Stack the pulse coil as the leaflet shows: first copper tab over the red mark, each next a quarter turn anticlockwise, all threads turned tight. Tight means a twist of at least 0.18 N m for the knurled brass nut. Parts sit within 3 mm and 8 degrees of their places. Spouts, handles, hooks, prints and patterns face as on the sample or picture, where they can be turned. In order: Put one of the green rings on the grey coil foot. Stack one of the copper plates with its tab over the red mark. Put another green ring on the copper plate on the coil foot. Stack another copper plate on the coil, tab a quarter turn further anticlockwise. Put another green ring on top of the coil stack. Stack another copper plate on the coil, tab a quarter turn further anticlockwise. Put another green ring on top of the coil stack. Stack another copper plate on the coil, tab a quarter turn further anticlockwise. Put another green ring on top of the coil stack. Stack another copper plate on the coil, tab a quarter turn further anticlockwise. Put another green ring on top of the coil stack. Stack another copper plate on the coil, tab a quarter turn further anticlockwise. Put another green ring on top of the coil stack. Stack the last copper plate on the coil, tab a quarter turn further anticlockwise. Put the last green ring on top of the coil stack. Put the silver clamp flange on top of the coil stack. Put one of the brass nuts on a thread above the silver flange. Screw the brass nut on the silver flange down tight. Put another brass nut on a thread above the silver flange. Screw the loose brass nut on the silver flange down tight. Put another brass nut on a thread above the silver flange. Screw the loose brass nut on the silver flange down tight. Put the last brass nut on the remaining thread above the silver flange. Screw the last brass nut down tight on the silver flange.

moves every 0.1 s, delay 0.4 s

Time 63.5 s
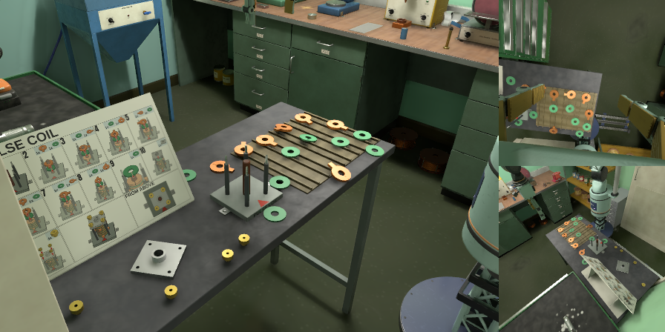C533 R517586598500600500569500572176e609461536

hold
R503500500
R509500501
R519500502500501500500
R530500502
R540499503500502500500
R549499503500502500500
R553499504500503500500
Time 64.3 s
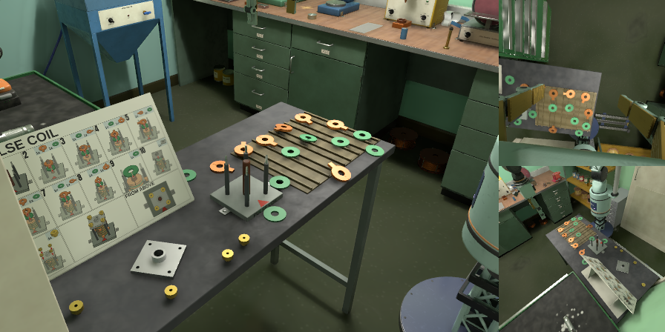C533 R519586598500600500569500572176e610461536

R554499504500503499500
R553499505
R553500505499502498500
R554499504499503498500
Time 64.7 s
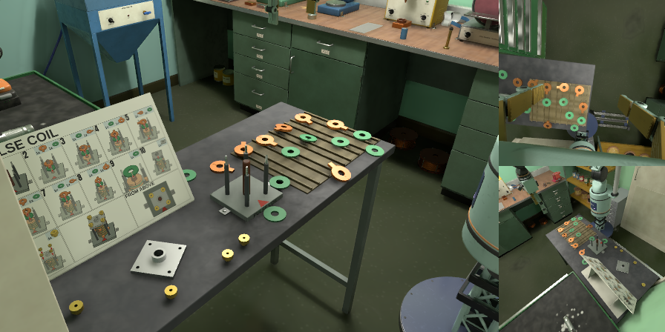C533 R537587599499600500571501570176e621454534

R554499504500503498500
R554499504500502498500
R554500505500502498500
R553500505500502498500
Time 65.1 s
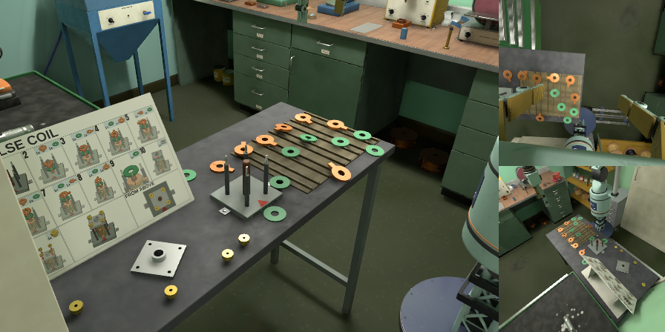C533 R560586601498600500574501568176e636446531

R553500504500503497500
R554499504500503497500
R554500505500502498500
R554499505500502498500
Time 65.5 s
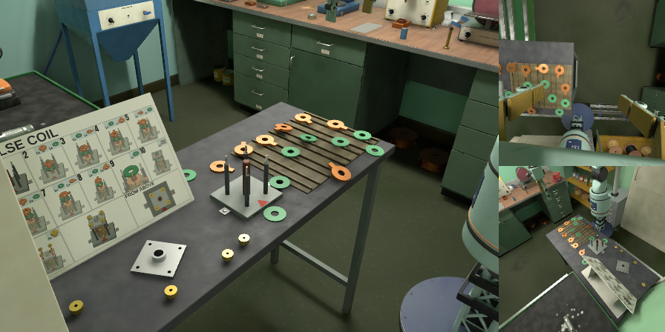C533 R584587603498600500576502565176e650440527

R553500505500502497500
R553500505500503497500
R554500505
R554499505500502498500
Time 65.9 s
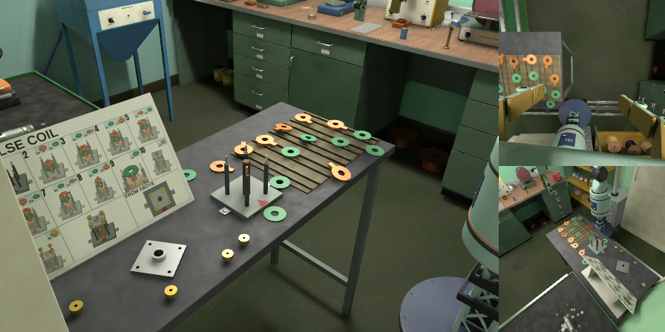C533 R607586604498600500578502562176e661437523

R553500505500503497500
R550500505501503497500
R544500504501502497500
R533499503
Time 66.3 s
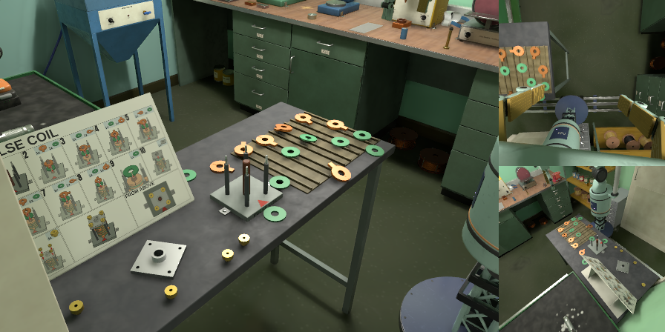C533 R630586606498600500580502560176e671434519

R521500502500501497500
R510500501
R503500501
hold
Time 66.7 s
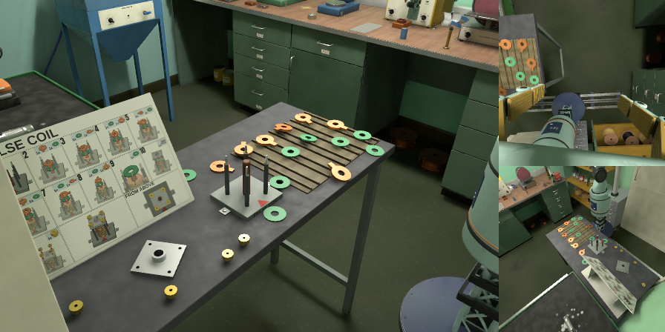C533 R650586608497600500582502557176e679433516

hold
hold
B500502500
B500506501
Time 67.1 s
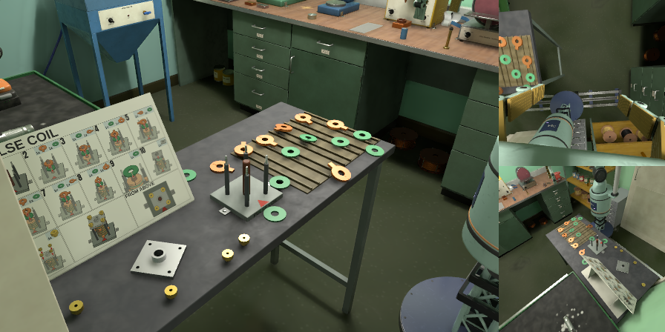C533 R654586608499600500583501556176e680433516

R500500500 B500512502
B500519503
B500525504
B500531505
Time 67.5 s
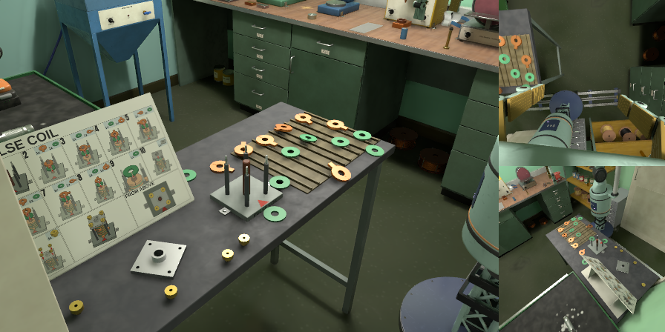C533 R653586608500600500583500556176e680433516

B500536506
B501541507
B501546508
B501551509
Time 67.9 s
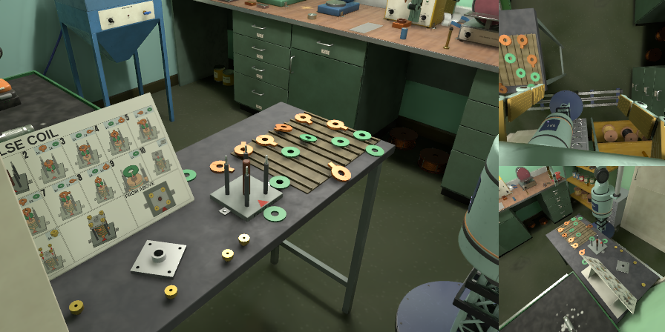C533 R646586601500600500582500557176e675433511

B502555510
B502559510
B502562510
B503565511
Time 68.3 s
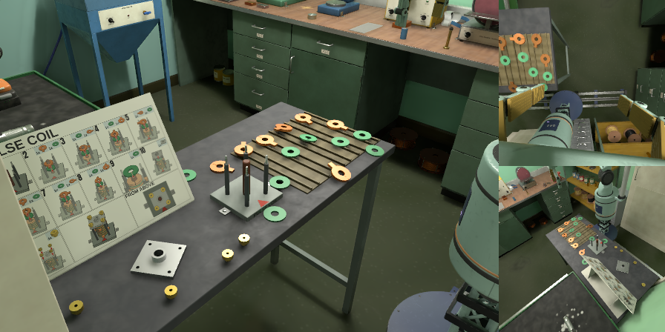C533 R631586587500600500581500559176e662433498

B504567511
B505569511
B506570512
B506570512
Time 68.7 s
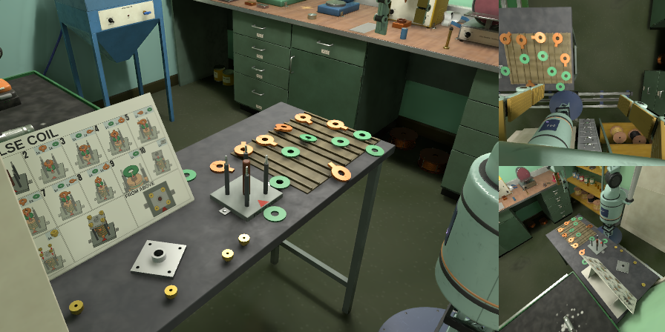C533 R609586567500600500579500561176e644433479

B506570512
B507570512
B508569512
B508567511
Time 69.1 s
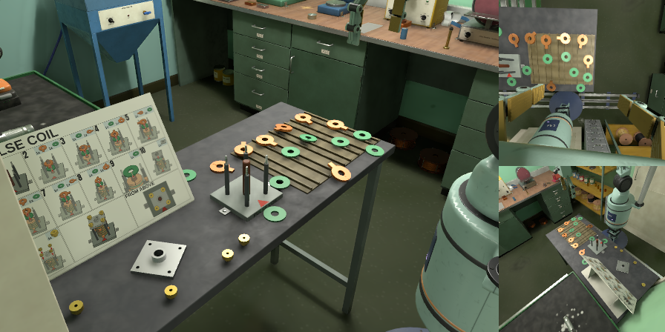C533 R584586544500600500577500564176e622433457

B508564511
B509562510
B509559510
B508555509
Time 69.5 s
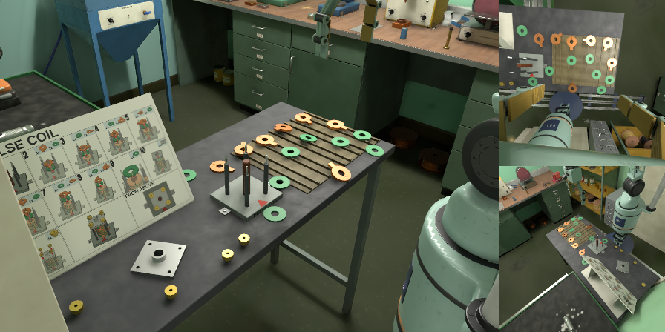C533 R558586520500600500574500567176e599433435

B508550509
B508546508
B507541507
B506536506
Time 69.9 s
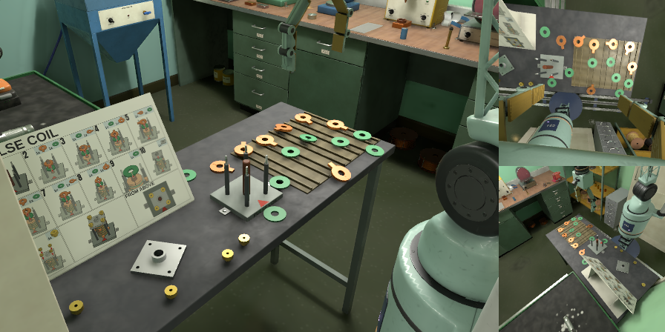C533 R536586499500600500572499569176e580433414

B506530505
B505525504
B503519503
B503513503
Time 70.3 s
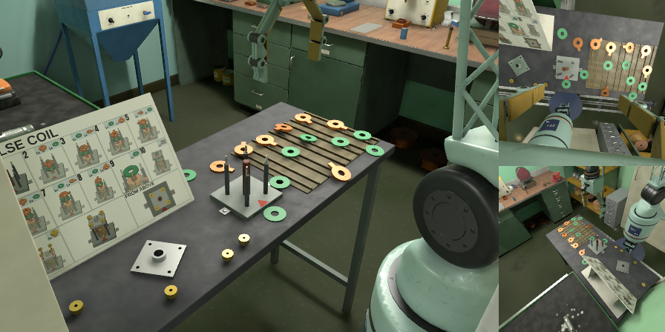C533 R520586483500600501571499571176e565433399

B502507502
hold
hold
hold
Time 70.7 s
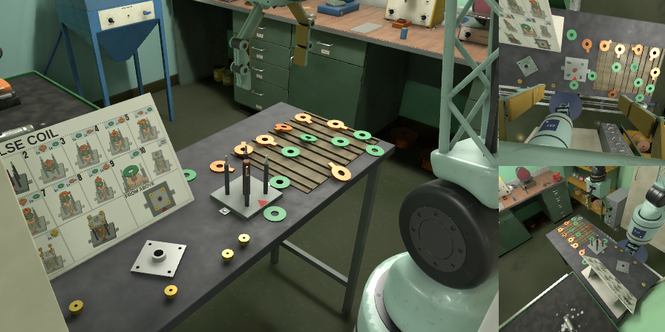C533 R512586475500600501570499571176e556433390

hold
hold
hold
hold
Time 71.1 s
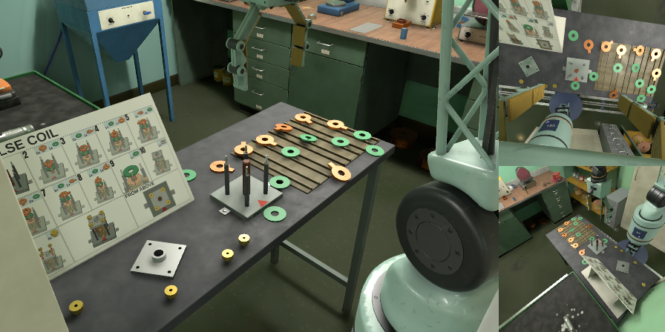C533 R511586474500600500570500572176e555433389

hold
R500504500e500504500
R500510500e500510500
R500517500e500517500
R500522500e500521501
R500527500e499523503
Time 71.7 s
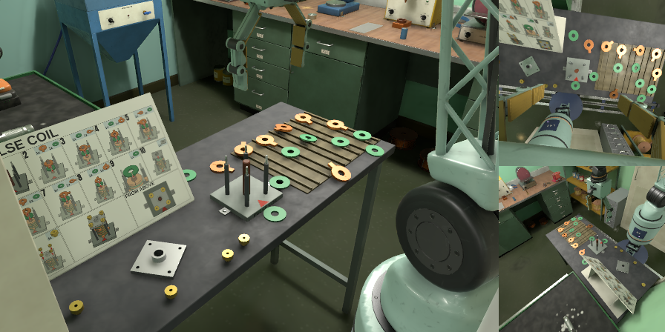C533 R511586474500600500570500572176e555433389

R500525500e499522502
R500521500e500521500
R500521500e500521499
R500522500e500521499
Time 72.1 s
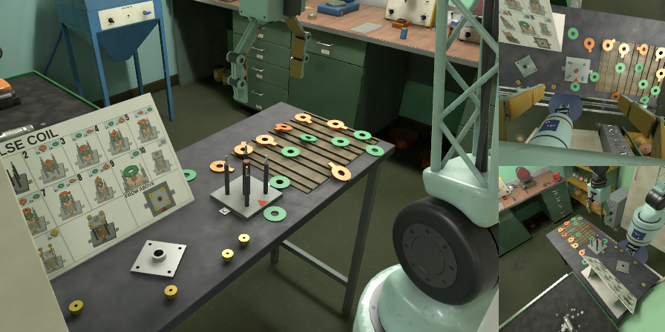C533 R511595474500600500570500572176e555439390

R500521500e500521499
R500519500e500521499
R500520500e500521499
R500521500e500521500
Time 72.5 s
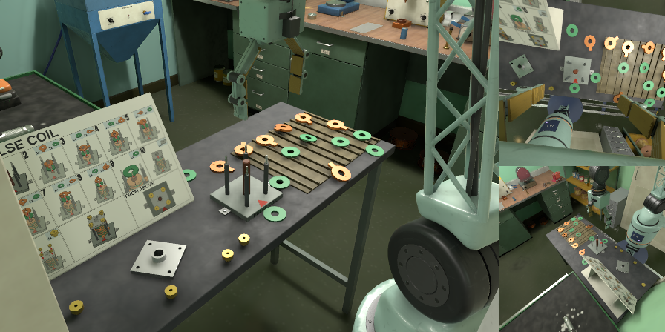C533 R511605474500600500570500572176e555448390

R500521500e500521500
R500517500e501520497
R500510500e502516496
hold
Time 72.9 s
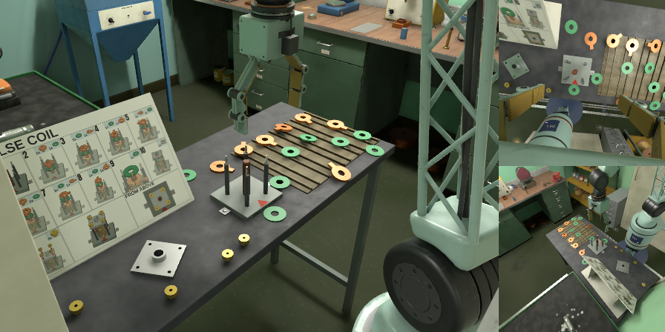C533 R511614474500600500570500572176e555457390

hold
hold
hold
hold
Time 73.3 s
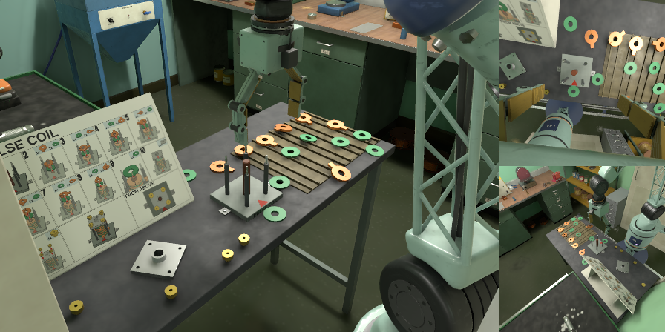C533 R511620474500600500570500572176e555466389

R500513499500500500460
R501527498500500500460
R502536494500500500460
R503537488
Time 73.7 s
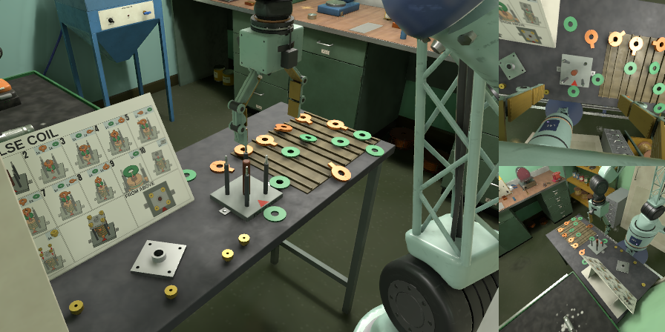C533 R511620474500600500570500572176e555466389

R505539481501500500460
R507541476501499500460
R508540474500499501460
R507538476500500501460
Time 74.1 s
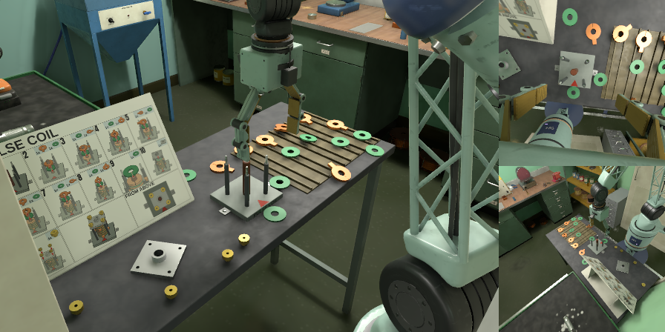C533 R512631472500600499570500572160e552467394

R505532482500500500464
R503526488
R502519495
R500513499
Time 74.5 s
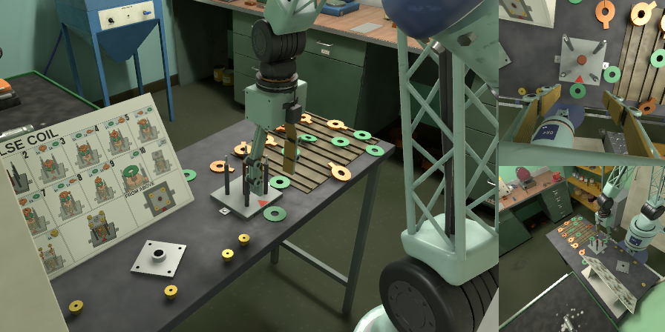C533 R514649462500600500569500572102e549469400

R500506500
R500502500
hold
hold
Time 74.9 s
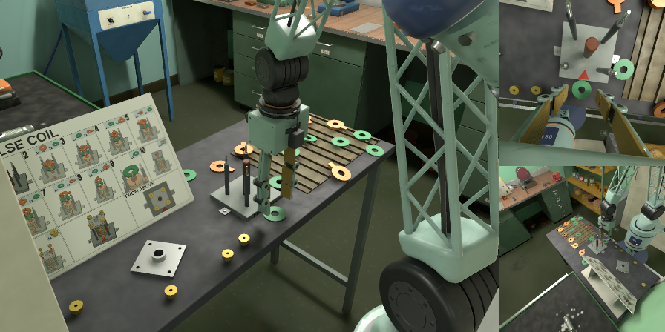C533 R515659458500600500569500572074e544472406

hold
R500503500
R500506500
R500511500
R500514500
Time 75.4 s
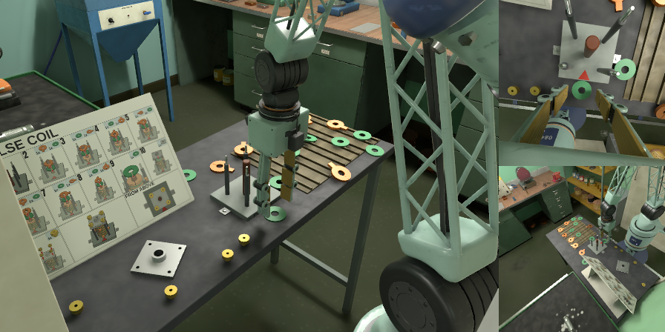C533 R515660458500600500569500572074e543473408

R500513500
R500509500
hold
hold
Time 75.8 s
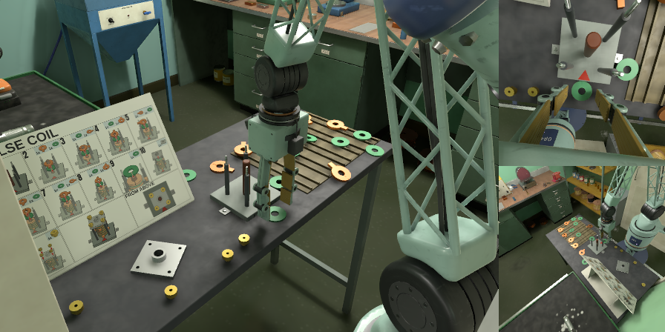C533 R515664458500600500569500572074e542474410

hold
hold
R500500500500500500472
hold
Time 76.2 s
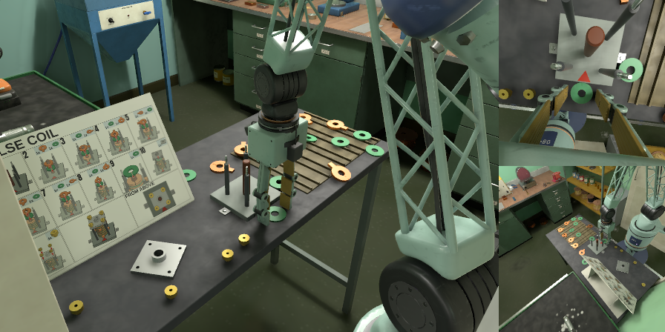C533 R515667458500600500569500572074e540476414

hold
hold
hold
hold
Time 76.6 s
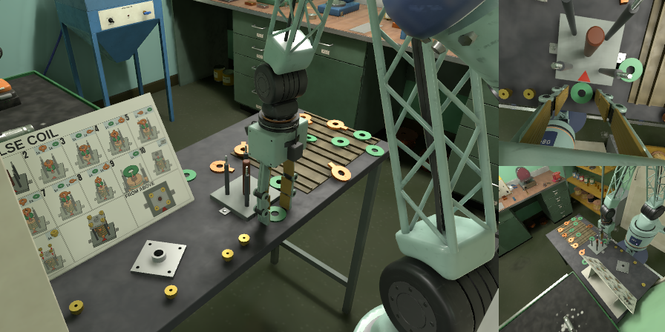C533 R515667458500600500569500572065e540476414

R500499500
R500494500
R500486500
R500472500
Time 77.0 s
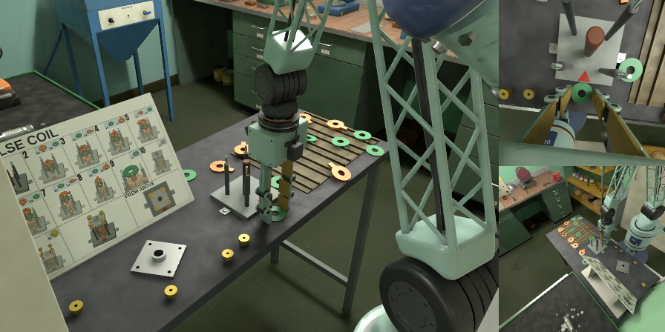C533 R515667458500600500569500572056e540476414

R500460500
R499451501
R496449503
R489451510
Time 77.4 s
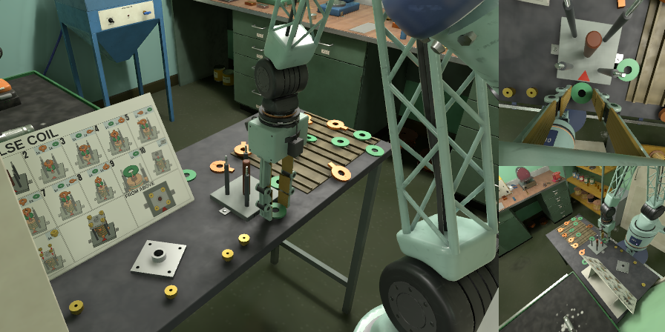C533 R515663458500600500569500572055e541474411

R481457518
R472470528
R467485533
R469503531
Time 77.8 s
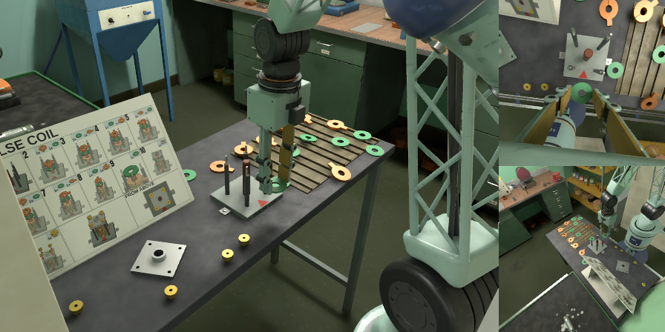C533 R514642459500600501569499572055e551467394

R477514523
R486514514
R493509506
R498505502
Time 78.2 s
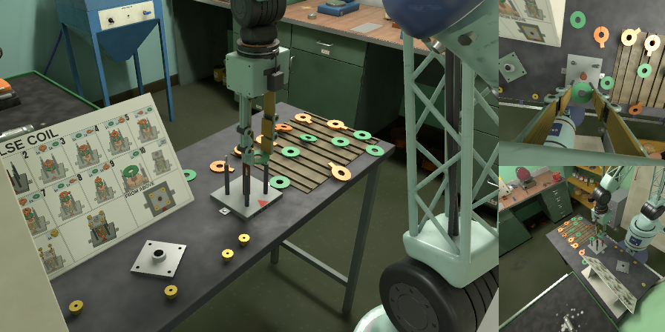C533 R502631471501600499569500572055e549468394

hold
hold
hold
R500502500
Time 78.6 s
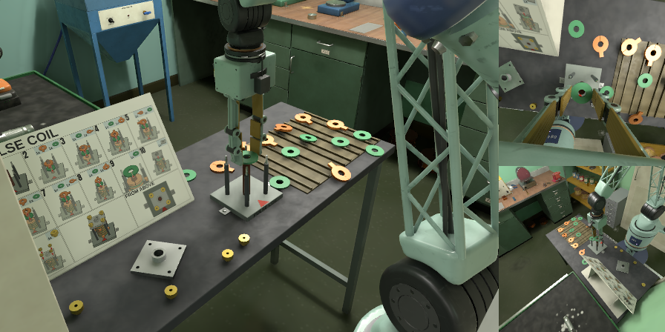C533 R497635476501600500569500572055e543471402

R499504500
R499505500
R500507500
R501513500
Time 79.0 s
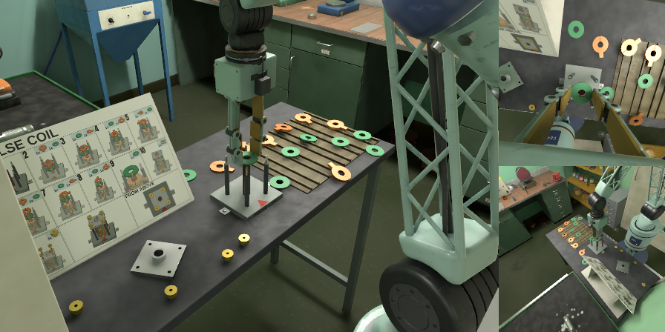C533 R497636476500600500569500572055e543471402

R500520500
R500527500
R500532500
R500535500
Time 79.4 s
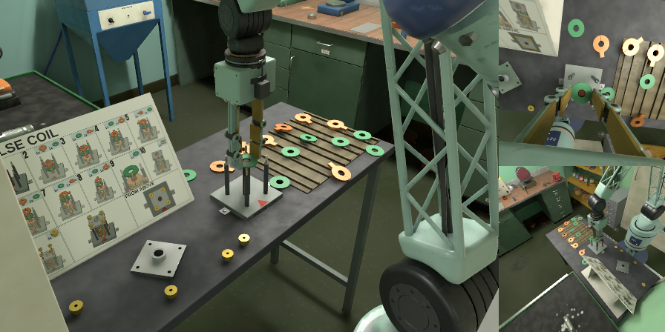C533 R497639476500600500569500572055e542472404

R500534499
R500529499
R500521500
R500512500
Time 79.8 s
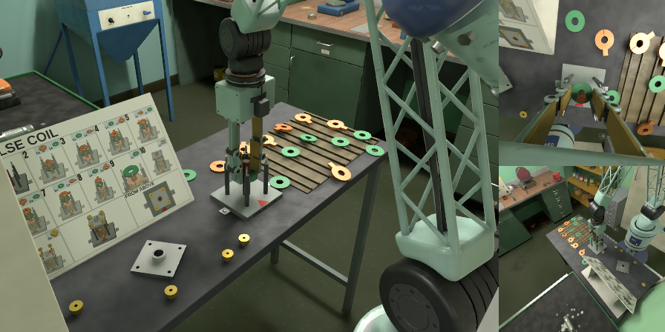C533 R497651476501600499569500572055e538475411

R500507500
hold
hold
hold
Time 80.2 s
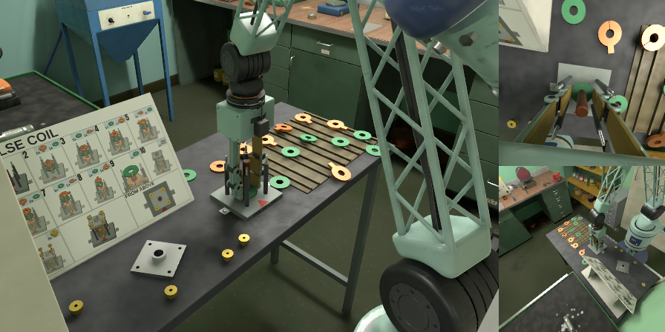C533 R497662476500600500569500572055e532480419

R500501500500500500512
hold
hold
hold
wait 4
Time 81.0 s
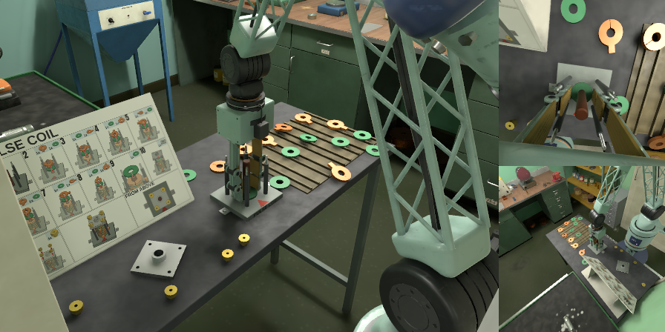C533 R497663476500600500569500572055e532480421

hold
hold
R500496500500500500506
R500491500
R500483500
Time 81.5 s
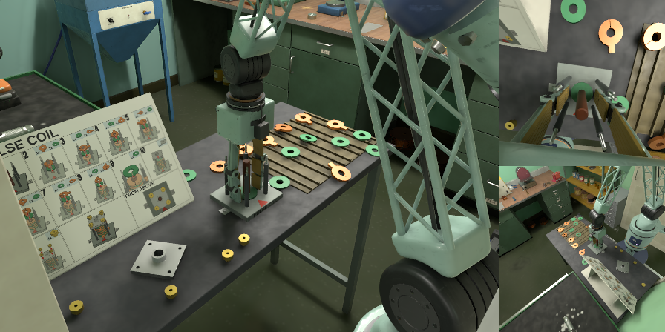C533 R497663476500600500569500572068e532480421

R500476500
R500467500
R500461500
R500459500
R499460501
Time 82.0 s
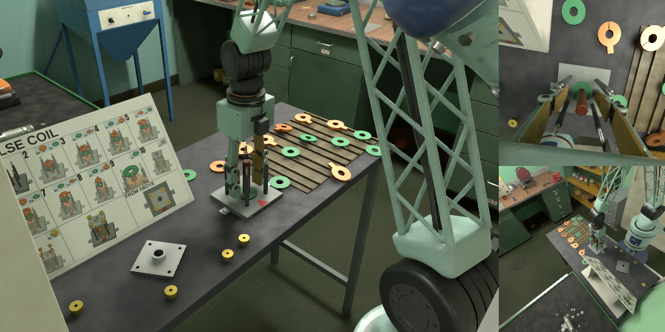C533 R497659476500600500569500572074e534479418

R497464505499499500500
R495469508499498500500
R492478515499497500500
R488486522500495500500
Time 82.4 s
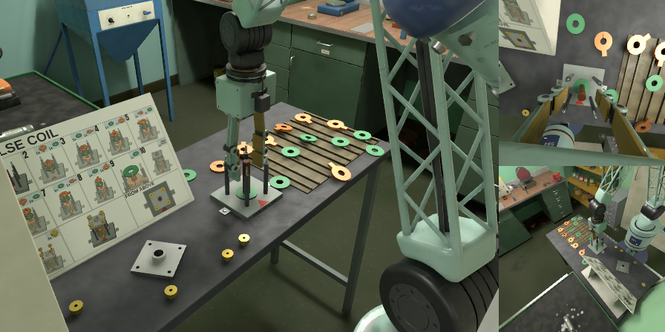C533 R497644476500600500569500572074e540473407

R484498529500494499500
R482508533500493499500
R480518537500493500500
R480524537500492501500
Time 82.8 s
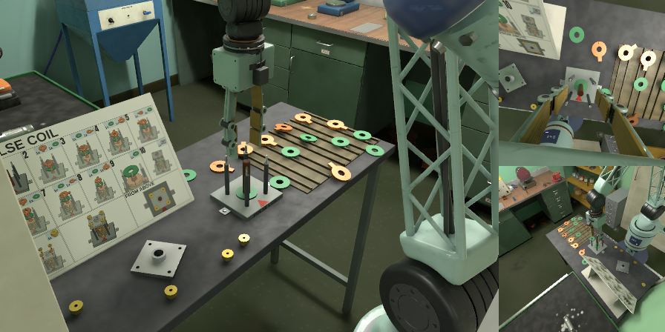C533 R495630479499600500567500574074e544471402

R480532536501492501500
R481538534502493501500
R484541530502494501500
R487540525502495501500
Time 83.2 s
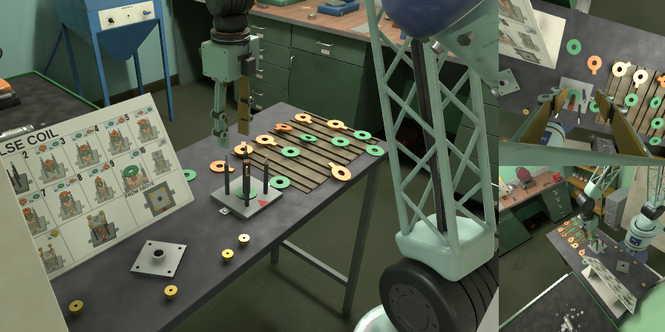C533 R488632493501600499560500580074e537476413

R491535517502497501500
R494528510502498501500
R497520505
R499514502
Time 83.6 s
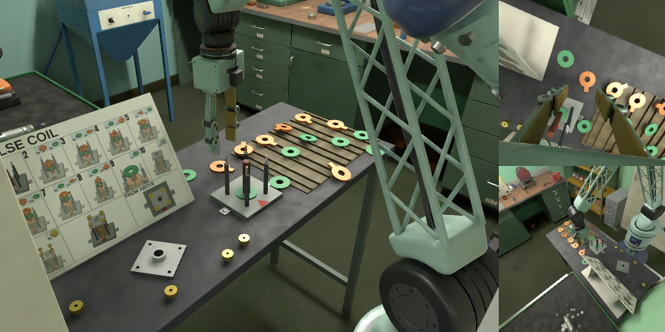C533 R480647507501600498550501586074e527487431

R501507500
hold
hold
hold
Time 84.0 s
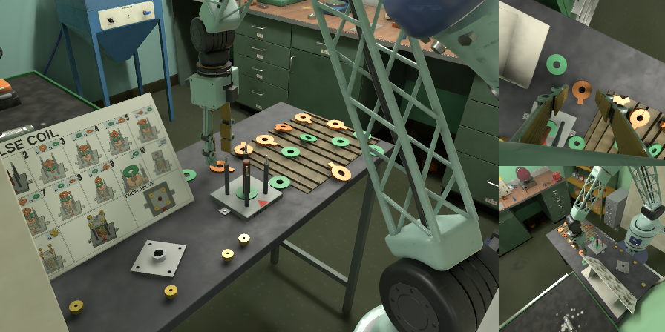C533 R477659512501600498547501588074e521494440

hold
R500502500
R500505499
R500510499
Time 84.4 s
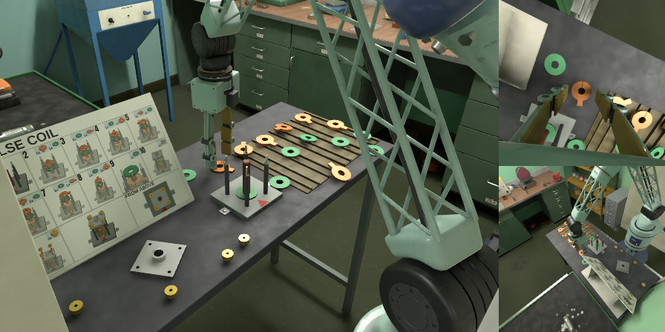C533 R477661512500600500547500588074e521494440

R500513500
R500511500
R500507500
R500503500
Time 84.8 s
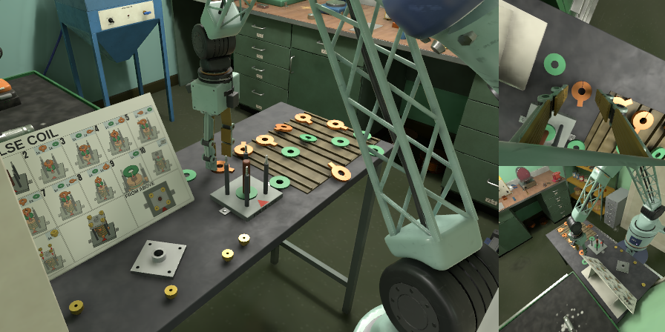C533 R477662512500600500547500588074e521494440

hold
hold
hold
R500500500500499500472
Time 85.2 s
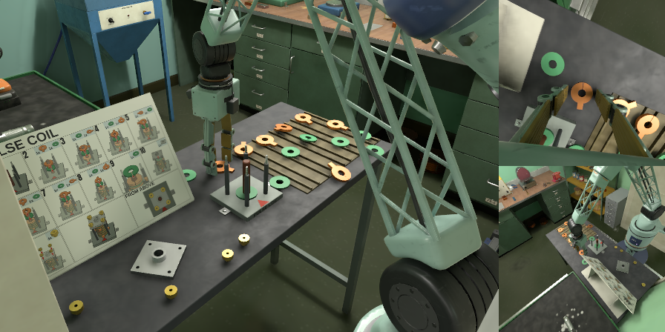C533 R477666512500600500547500588074e520496442

hold
hold
hold
hold
hold
